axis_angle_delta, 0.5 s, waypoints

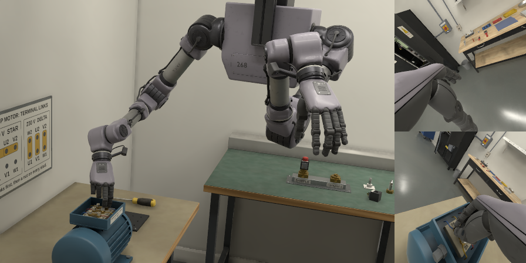R 349 -401 216, -1 0 -100, 78 62 -1, 0, tips 15 40 123, 21 55 126, 5 55 124, -12 41 58, -27 38 53. L 565 263 599, 0 0 -100, -80 -61 0, 96, tips 15 12 123, 26 -105 124, 5 -106 125, -16 -106 122, -40 -102 103. Base. Camera 1638 436 883, -89 -37 -26, -40 91 7

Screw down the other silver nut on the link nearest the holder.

right position: 0.2 0.3 0.0; rotation: 0.00 -0.01 -1.00 53.1; gripper: 0.0; thumb: 0.2 1.6 -0.6; index: -0.1 -1.2 -0.5; middle: 0.0 -0.8 -0.4; ring: 0.0 0.1 -0.2; little: 0.0 0.1 -0.2
left position: 0.0 0.0 0.0; rotation: 0.79 -0.46 0.40 0.1
base: 0.0 0.0 0.0
